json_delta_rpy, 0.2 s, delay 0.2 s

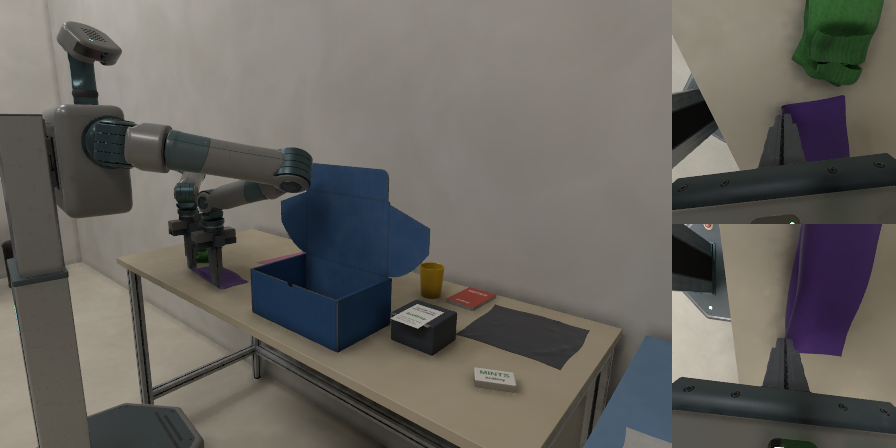R 340 -153 29, 0 0 -100, 100 0 0, 2. L 340 58 28, 0 0 -100, 100 0 0, 2. Base. Camera -204 -1446 528, 61 76 -23, 78 -62 0

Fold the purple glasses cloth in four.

{"left": {"grip": 0.00}}
